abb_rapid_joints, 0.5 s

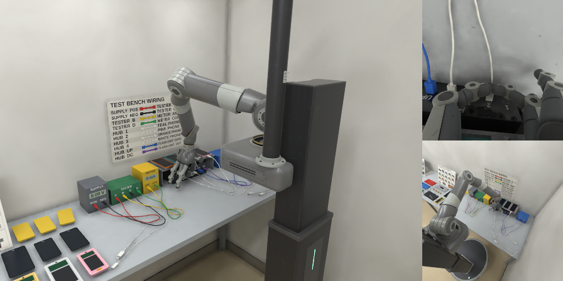R joints -23 73 -41 92 -92 -48 36, 649 -66 36, 10 3 -99, -15 99 2, 0, tips 0 -13 159, 30 94 176, 0 7 161, -30 94 176. Torso joints 877. Base. Camera -559 854 721, 71 -64 -30, -67 -74 1
MoveAbsJ [-22.6,73.1,-41.1,91.8,-92.3,-48.1,36.4], vmax, fine, tool0;
g_MoveTo 0.0;
Set_thumb [0.0,-13.2,158.5];
Set_index [30.3,94.5,176.0];
Set_middle [0.0,6.7,160.7];
Set_ring [-30.3,94.1,176.0];
Set_torso [876.5];
Set_base [0.0,0.0,0.0];

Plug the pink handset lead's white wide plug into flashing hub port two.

MoveAbsJ [-22.4,74.1,-41.5,87.9,-93.6,-49.2,39.7], vmax, fine, tool0;
Set_thumb [0.0,-3.0,151.9];
Set_index [30.3,94.9,176.0];
Set_middle [0.0,-8.5,150.7];
Set_ring [-30.3,95.1,176.1];
